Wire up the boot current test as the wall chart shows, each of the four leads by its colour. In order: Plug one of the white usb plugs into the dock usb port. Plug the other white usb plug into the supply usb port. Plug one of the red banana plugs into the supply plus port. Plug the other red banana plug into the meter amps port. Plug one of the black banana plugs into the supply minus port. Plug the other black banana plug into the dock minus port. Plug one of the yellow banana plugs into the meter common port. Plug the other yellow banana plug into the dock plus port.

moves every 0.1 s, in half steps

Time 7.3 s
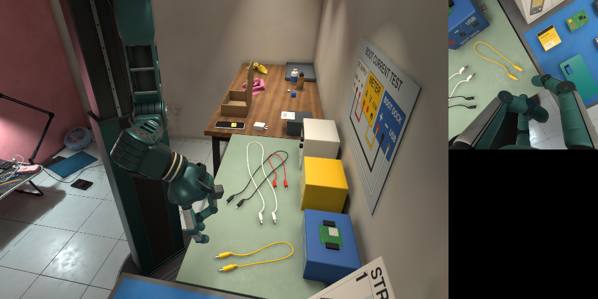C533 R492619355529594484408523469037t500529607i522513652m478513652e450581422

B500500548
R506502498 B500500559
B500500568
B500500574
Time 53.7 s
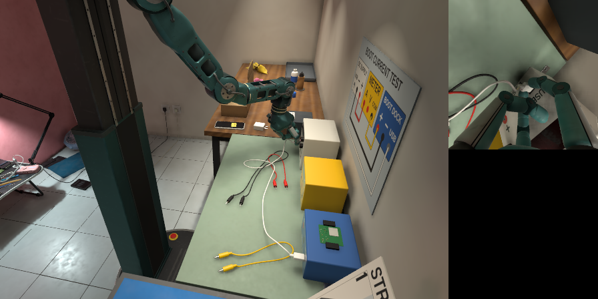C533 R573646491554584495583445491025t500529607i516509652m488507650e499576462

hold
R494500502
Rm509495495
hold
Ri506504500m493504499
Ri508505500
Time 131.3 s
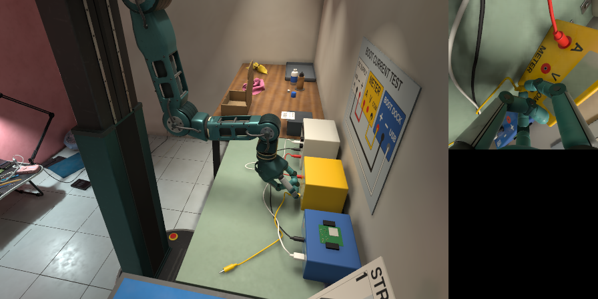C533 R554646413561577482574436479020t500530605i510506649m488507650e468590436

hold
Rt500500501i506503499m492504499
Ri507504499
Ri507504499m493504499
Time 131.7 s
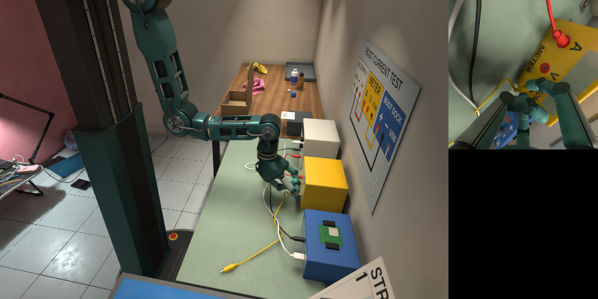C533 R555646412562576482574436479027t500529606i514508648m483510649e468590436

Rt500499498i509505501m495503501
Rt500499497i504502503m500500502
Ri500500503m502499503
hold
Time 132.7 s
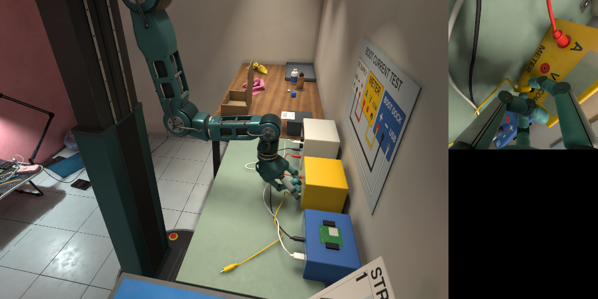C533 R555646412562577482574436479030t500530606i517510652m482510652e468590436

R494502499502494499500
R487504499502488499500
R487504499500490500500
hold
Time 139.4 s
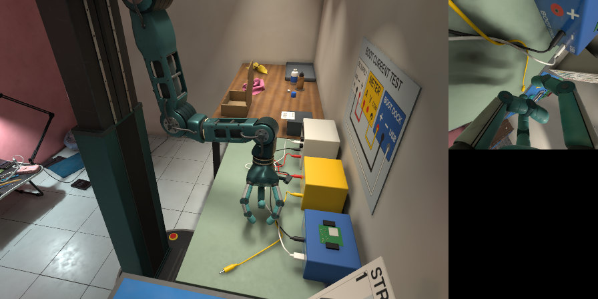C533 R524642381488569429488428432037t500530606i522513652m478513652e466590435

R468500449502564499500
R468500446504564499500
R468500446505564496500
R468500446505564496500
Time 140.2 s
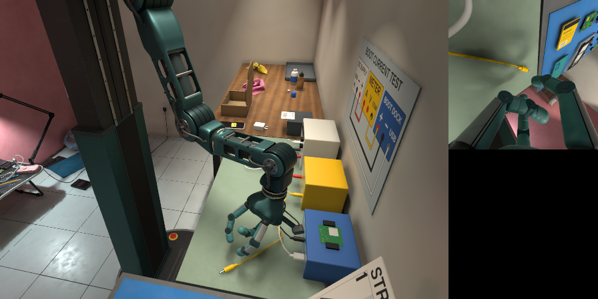C533 R508642360442575469434434464037t500530606i522513652m478513652e481584417

R476506460501542494500
R481510474499530496500
R491508487500516497500
hold
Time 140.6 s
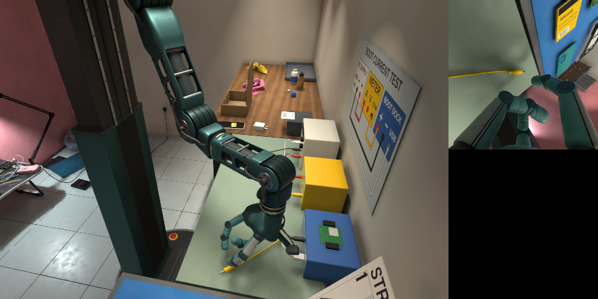C533 R505644356439577481427436477037t500530606i522513652m478513652e482582411

hold
hold
R500510500500488500500
R499522498500478500500
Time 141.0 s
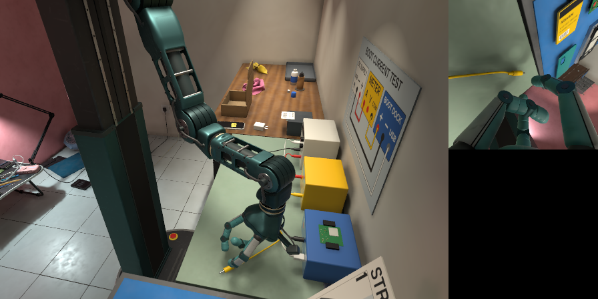C533 R505645355440577477428436473037t500530606i522513652m478513652e482582411

R497536500500478500500
R499544498500484500500
R499544498
R500536500
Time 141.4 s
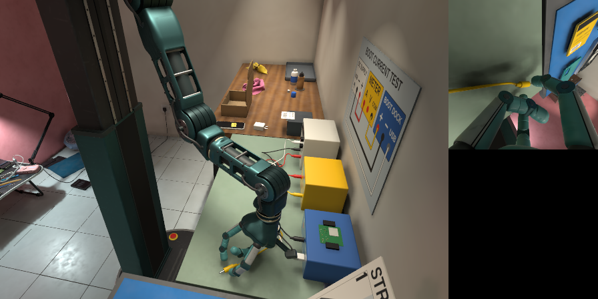C533 R505653355442577472431436466037t500530606i522513652m478513652e482582412

R500520500
hold
R500500500
hold
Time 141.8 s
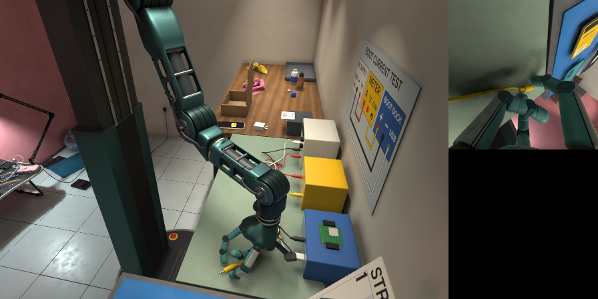C533 R505655355442577472431436466037t500530606i522513652m478513652e482582411

Ri492495501m508496501
Ri485491494m514492494
Ri484491492m516491492
Ri484491491m516491491
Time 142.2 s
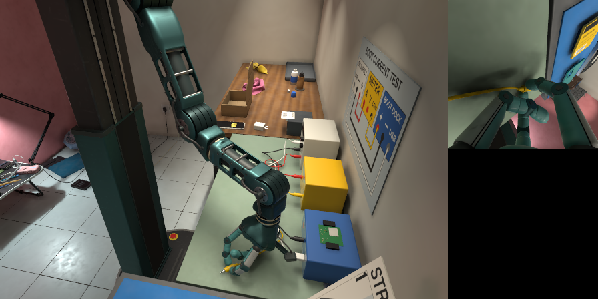C533 R505655355442577472431436467021t500530606i511507649m489507648e482582412

Ri485491490m515492490
hold
hold
Rt500499499
Rt500499498
Rt500499498
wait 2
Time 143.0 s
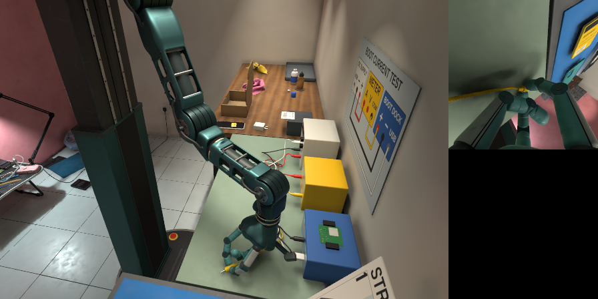C533 R505655355442577472431436467019t500529604i511506649m489506648e482582412

R504470502498494501500
R506446505497486502500
R513450515496470505500
R518472524496452508500
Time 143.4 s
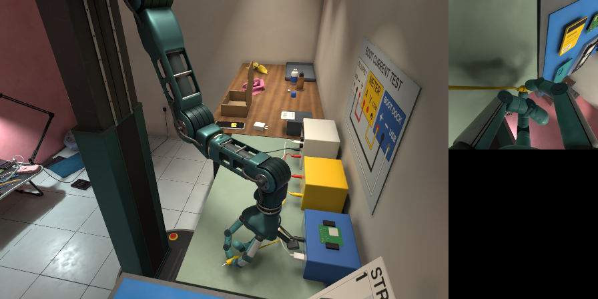C533 R506647356445576465436434461019t500529604i511506649m489506648e480584415

R521484529494442509500
R523488528491440509500
R523490528490440507500
R522492526492440506500
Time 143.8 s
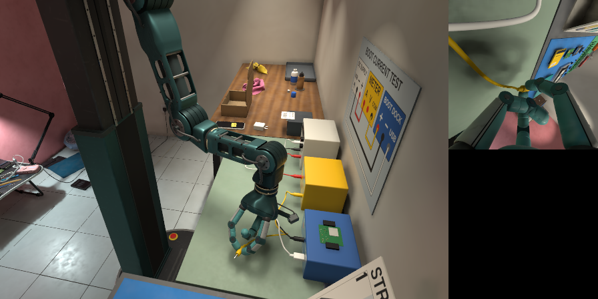C533 R512644361461570440460429442019t500529604i511506649m489506648e474588425

R520492525494440505500
R520492525494440502500
R520492525496438501500
R522492524496438501500
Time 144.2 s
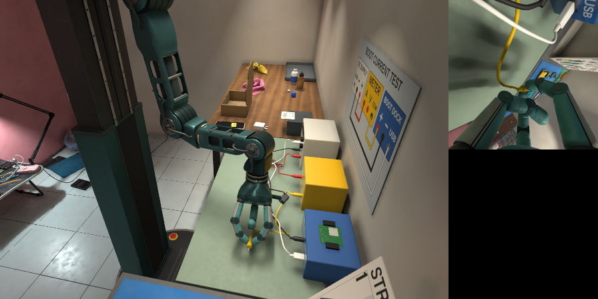C533 R517643366489567426489426434019t500529604i511506649m489506648e466590432

R522492524497438500500
R521492522498440501500
R520492520500440500500
R521490519501438502500
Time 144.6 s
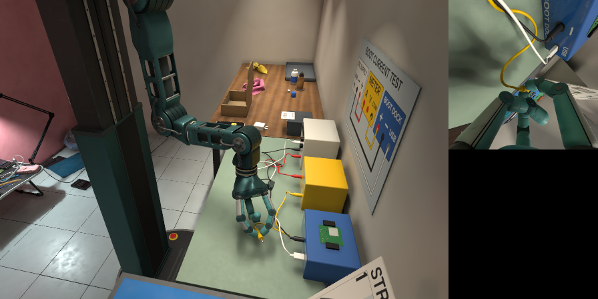C533 R522641370521566428518425437019t500529604i511506649m489506648e458591437

R521490519501438502500
R523490518504438502500
R523492518505440504500
R523492515505440506500
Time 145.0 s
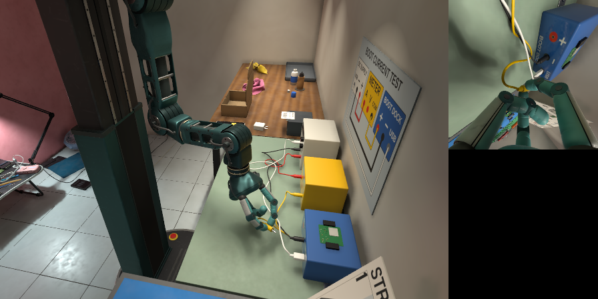C533 R528639374548568445545427449019t500529604i511506649m489506648e456591439

R526494516505438506500
R526494516505438506500
R525494514505442506500
R524496512503448508500
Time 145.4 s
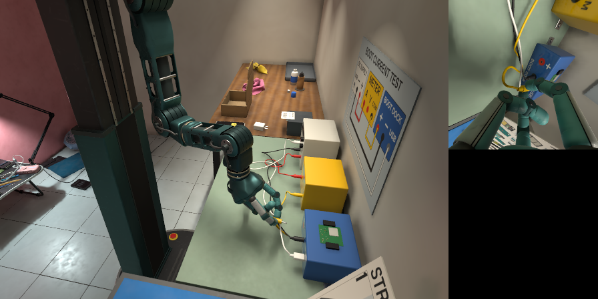C533 R533638378563572471565431470019t500529604i511506649m489506648e460591435

R528502507502462506500
R531504502501476504500
R523504501501488502500
hold
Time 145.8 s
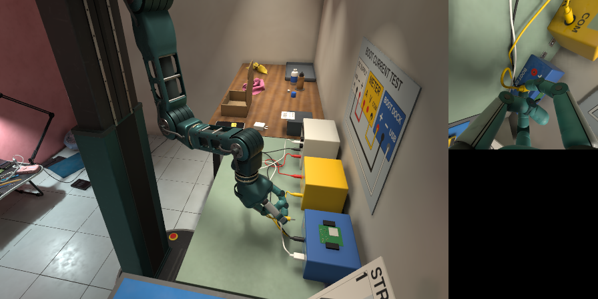C533 R539638379565574485572433483019t500529604i511506649m489506648e465590430

R500500500500500500500
hold
R500502503
R506514505
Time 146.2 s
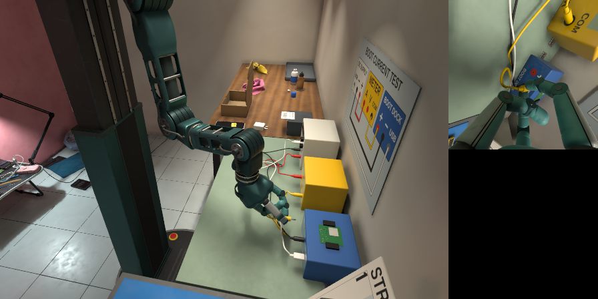C533 R539638380565574485572433483019t500529604i511506649m489506648e466590430

R511528509
R514534512498498501500
R515532514
R517524510
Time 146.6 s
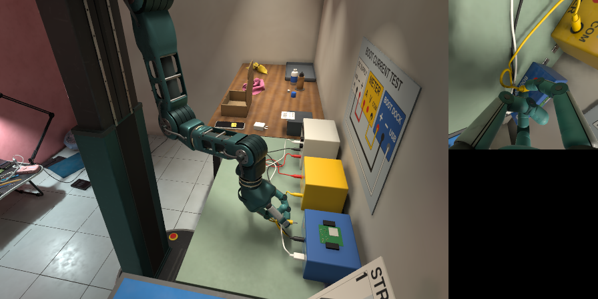C533 R541644382565574485573433485019t500529604i511506649m489506648e466590430

R520516503
R516508501
R512502499
R509500499
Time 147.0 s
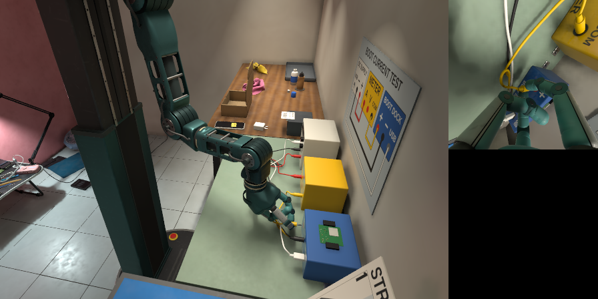C533 R545647382565575485573433484019t500529604i511506649m489506648e468590429

R509498499
R509500499
R509500499
hold
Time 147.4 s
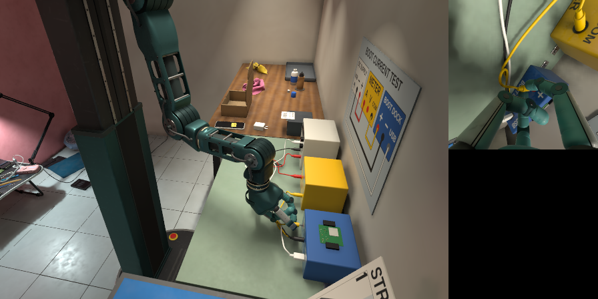C533 R546647382565575485573433484019t500529604i511506649m489506648e470589428

hold
hold
R506500498
R509500499
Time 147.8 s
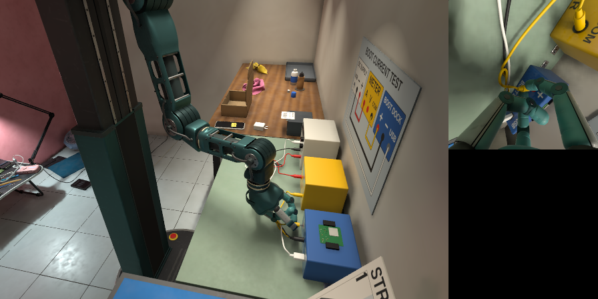C533 R546647382565575485573433484019t500529604i511506649m489506648e470589428

R510500497
R512500499
R513500498
R512500499
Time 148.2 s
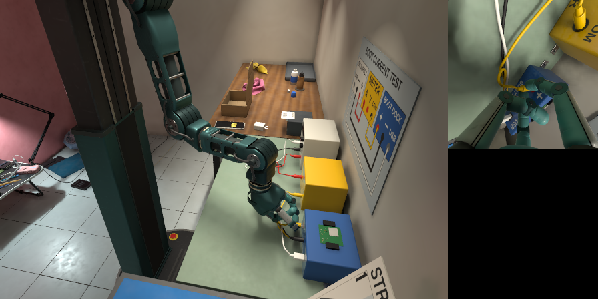C533 R547647381565575485573434484019t500529604i511506649m489506648e471589427

R509500499
hold
hold
hold
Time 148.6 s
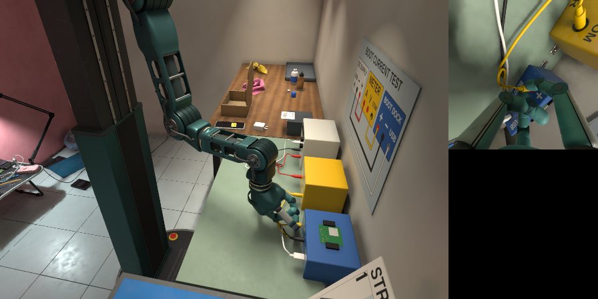C533 R547647381565575485573434484019t500529604i511506649m489506648e471589427

Rt500500499i502501498m497502498
Ri507504499m493504499
Ri507504499m493504499
Rt500500501i508505499m492505499
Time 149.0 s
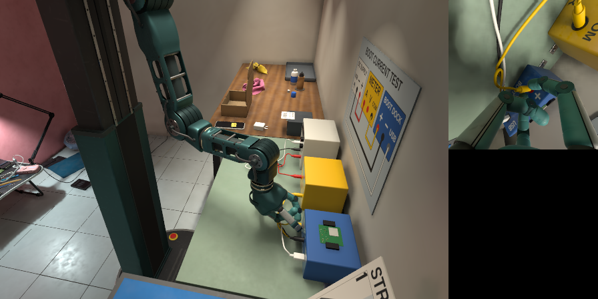C533 R549647381565574485573433485028t500529603i517510647m483510647e471589427

Ri504502503m496502503
Rt500501502i499500503m501499503
Rt500501502i496498502m505497502
Ri497498503m503498503
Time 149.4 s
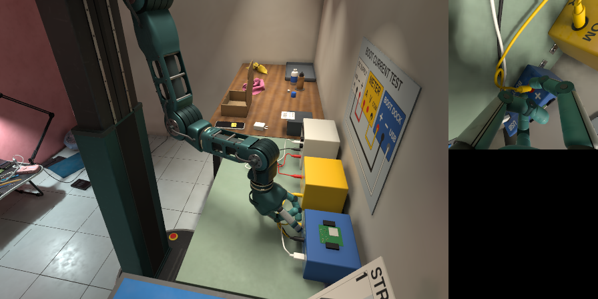C533 R548647381565574485573433485029t500530606i517510650m483510649e471589427

R500500500t500500501i499500503
Rm499500503
hold
hold
R491500501501500504500
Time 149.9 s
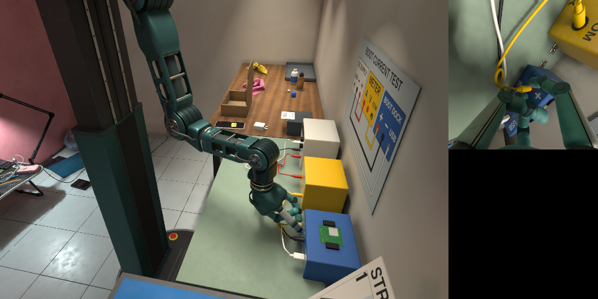C533 R548647381565575486573433484030t500529606i517510653m483510653e471589427

R487502502502500506500
R490502503
hold
hold
hold
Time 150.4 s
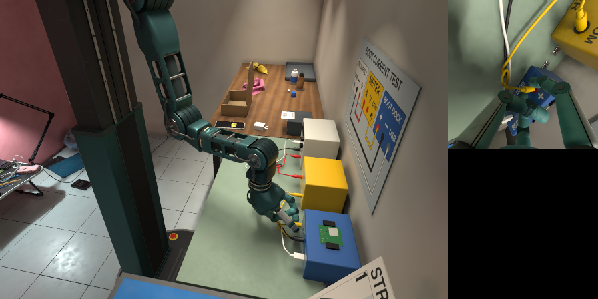C533 R546647382563576486575435484030t500530606i517510653m483510653e471589427

Ri492495500m508495500
Ri484491491m516491491
Ri484491491m516491491
Ri484491490m516491490
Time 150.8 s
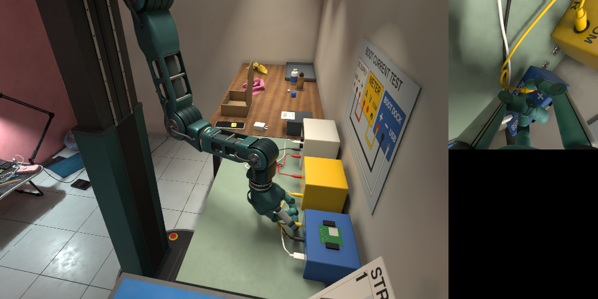C533 R547647382563576486575435484021t500529606i512507651m488507651e471589427

Ri485491490m515491490
hold
Rt500500498
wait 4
R504500499
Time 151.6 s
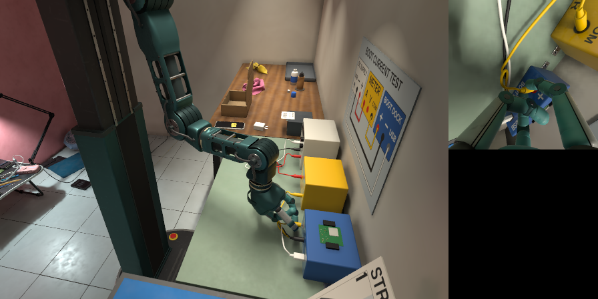C533 R547647382563576486575435484021t500529604i511507651m489507651e471589427

R509500499
R513498498500500500500
R519498496
R522498494
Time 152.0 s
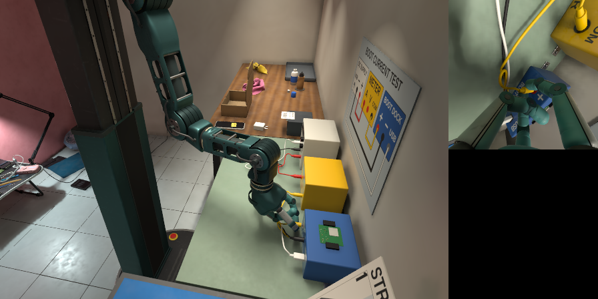C533 R547647382562577486575436483020t500529605i511506650m489506650e472588426

R525498494
R528496494t500499499
R531496492
hold
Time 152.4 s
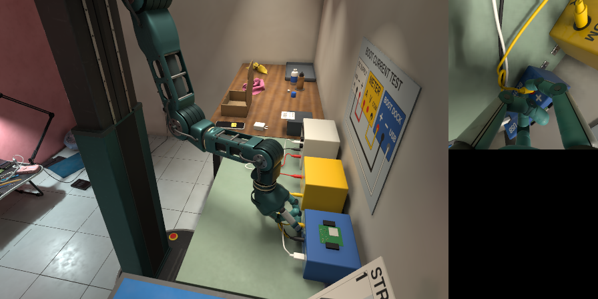C533 R549648381562577486575437483019t500529604i511506649m489506650e474588425

Rt500500501
Rt500501502
hold
hold
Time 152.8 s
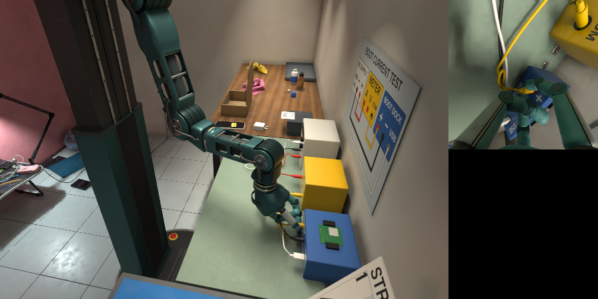C533 R549648381562577487575437483020t500529606i511506649m489506650e474588425

R515496497
R509496499
R502496499
R497496500
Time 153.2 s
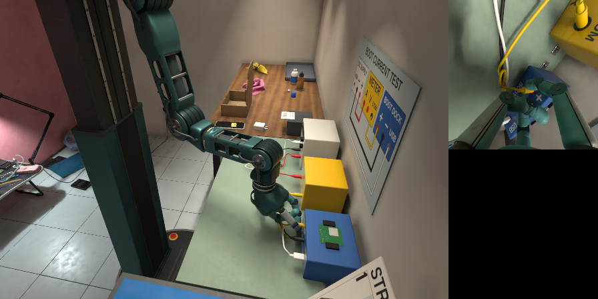C533 R549647381563577486575436484020t500530605i511506650m489507650e473588426

R497496500
R498496501
hold
hold
Rt500500501i502501498m498501498
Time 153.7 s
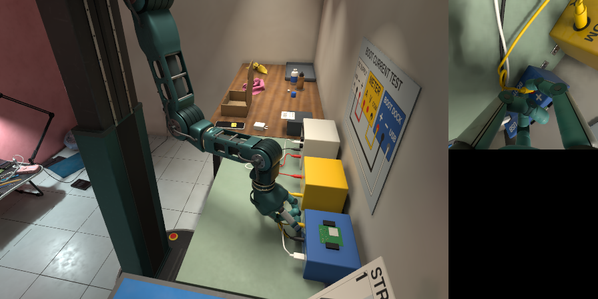C533 R548647381563577486575436484021t500530605i511506650m488507650e473588426

Ri507504499m493504499
Ri507504499m493504499
Rt500499498i507504499m493504499
Rt500499497i508505501m492505501
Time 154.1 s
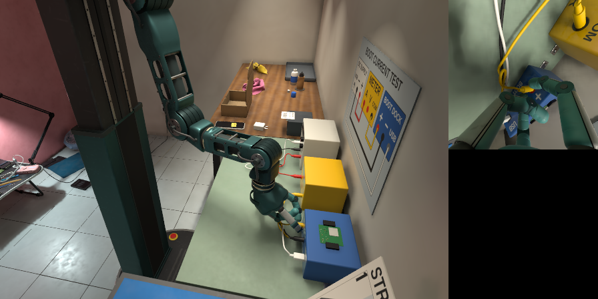C533 R548647381563576486575435484031t500529606i518510649m482511649e472588426

Ri505503503m495503503
Ri502501503m498501503
Ri500500502
Rt500500501m501499501
Rt500501502i499500501
hold
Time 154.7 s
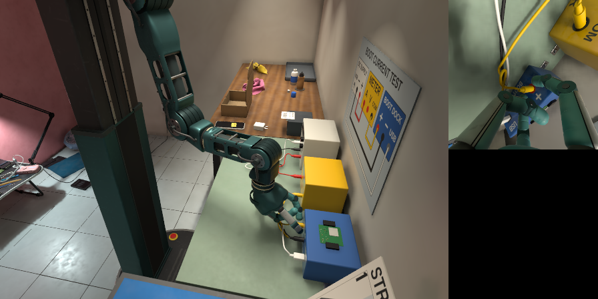C533 R548647381563576486575436484037t500529605i522513652m478513652e472588426

Rt500501502
R497496500
R482476503t500500501
R463452507
R442436512500500493500
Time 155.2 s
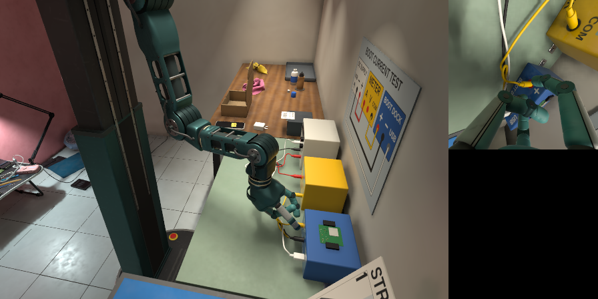C533 R545642382563576486575436484037t500530607i522513653m478513652e470589428

R429432515497500485500
R423432517497500482500
R426436514497500482500
R438446513497500482500
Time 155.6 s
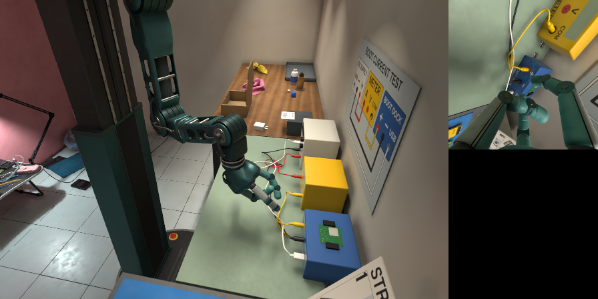C533 R530628385571569485567428485037t500530607i522513653m478513652e457591438

R454458511498500487500
R475476506
R491492501499500498500
hold
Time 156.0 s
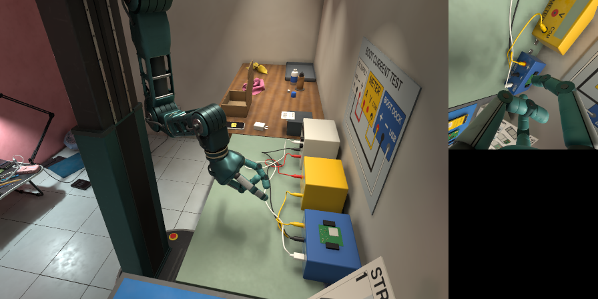C533 R524622387575564484563424486037t500530607i522513653m478513652e452591443

hold
Rt500496510i511506500m489506500
Rt500484526i515509502m485509502
Rt500483527i518510503m482510503
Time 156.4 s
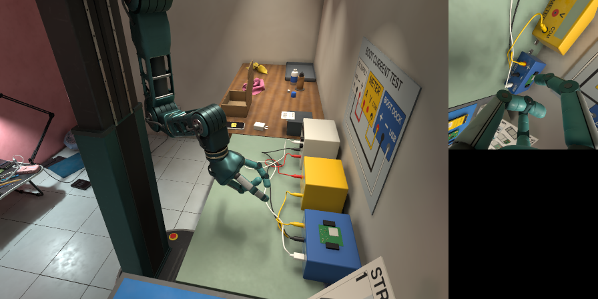C533 R524622387575564484563424486046t500525618i530517653m470517653e452591443

Rt500484518i518510502m482510502
Rt500481514i518510500m482510500
Rt500475517i518510499m482510499
Rt500473516i515509499m485509499
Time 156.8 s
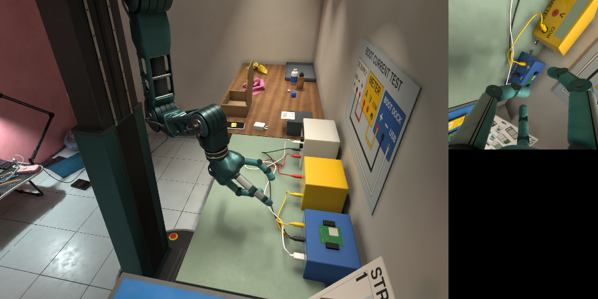C533 R524622387575564484563424486064t500499644i552530655m448530655e452591443

Rt500469514i512507499m489506499
Rt500467510i509505499m491505499
Rt500466505i508505499m493504499
Rt500473500i507504499m494504499
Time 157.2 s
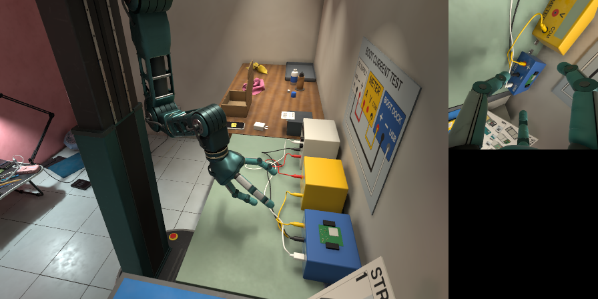C533 R524622387575564484563424486112t500458660i565538654m435537654e452591443

Rt500472497i507504499m494503499
Rt500473495i506503499m495503499
Rt500475494m495503499
Rt500482495
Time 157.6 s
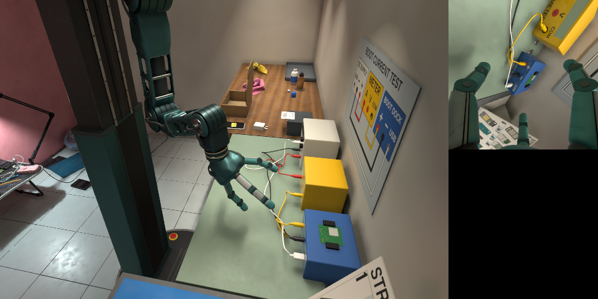C533 R524622387575564484563424486146t500423656i573542653m429541653e452591443

hold
Rt500497499
Rt500501500
Rt500502500
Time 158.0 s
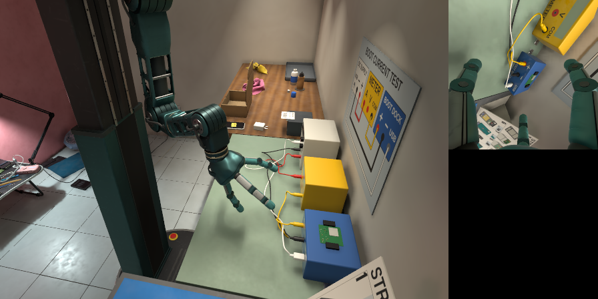C533 R524622387575564484563424486148t500415653i573542653m427542652e452591443

hold
hold
hold
hold
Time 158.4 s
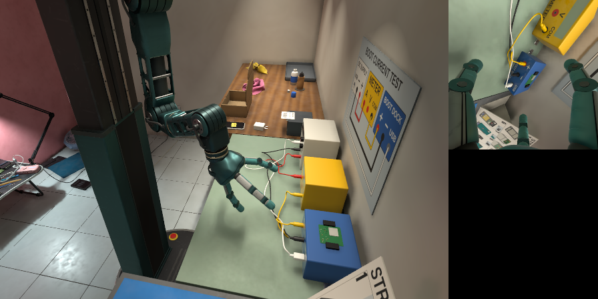C533 R524622387575564484563424486148t500416653i573542653m427542652e452591443

hold
